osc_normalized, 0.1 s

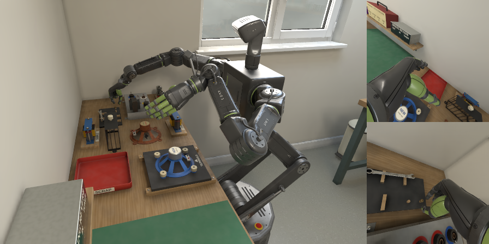R 644 -465 56, 0 0 -100, 88 -47 0, 9, tips 15 29 124, 15 64 125, 7 44 75, -10 40 66, -22 39 60. L 499 172 322, 66 -51 -56, -61 -79 1, 96, tips 15 12 123, 21 -106 124, 4 -106 125, -13 -107 122, -28 -104 102. Base. Camera 625 978 698, -24 -84 -49, -96 27 2

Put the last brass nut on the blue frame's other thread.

[0.021, -0.008, -0.056, 0.000, 0.000, 0.000, 0.81, 0.000, 0.000, 0.000, 0.000, 0.000, 0.000, 0.000, 0.000, 0.000, 0.000, 0.000, 0.000, 0.000, 0.000, 0.000, 0.000, 0.000, 0.000, 0.000, 0.000, 0.000, -1.00, 0.000, 0.000, 0.000, 0.000, 0.000, 0.000, 0.000, 0.000, 0.000, 0.000, 0.000, 0.000, 0.000, 0.000, 0.000, 0.000, 0.000, 0.000]
